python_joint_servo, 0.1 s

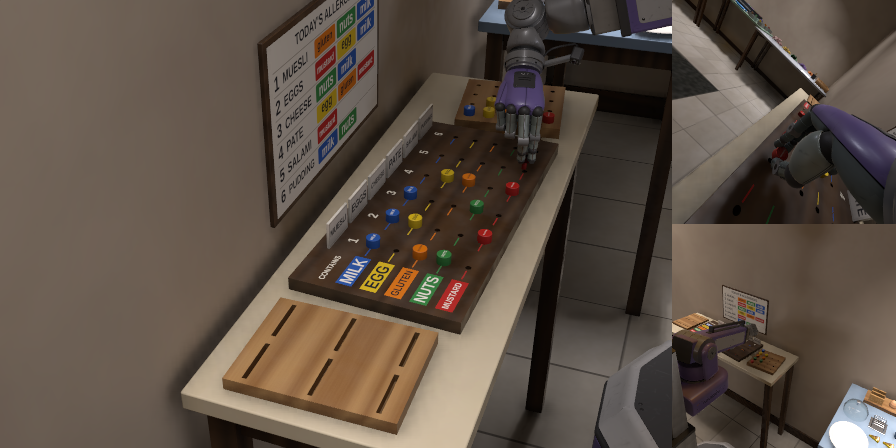R joints -8 73 24 51 -81 -104, 483 221 52, -5 23 -97, -18 95 24, 14, tips 14 32 122, 23 60 122, 6 62 122, -8 28 64, -17 31 56. Torso joints 687. Base. Camera 278 1533 742, 32 -78 -54, -93 -37 -2
arm.servo_j([-0.148, 1.277, 0.024, 0.897, -1.420, -1.823])
arm.gripper.move(0.014)
arm.move_thumb(0.014, 0.032, 0.122)
arm.move_index(0.023, 0.060, 0.122)
arm.move_middle(0.006, 0.062, 0.122)
arm.move_ring(-0.008, 0.028, 0.064)
arm.move_little(-0.017, 0.031, 0.056)
torso.move(0.687)
base.move(0.000, 0.000, 0.000)

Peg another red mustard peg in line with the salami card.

arm.servo_j([-0.142, 1.268, 0.026, 0.904, -1.427, -1.827])
arm.gripper.move(0.000)
arm.move_thumb(0.015, 0.041, 0.119)
arm.move_index(0.022, 0.056, 0.121)
arm.move_middle(0.006, 0.058, 0.120)
arm.move_ring(-0.009, 0.029, 0.063)
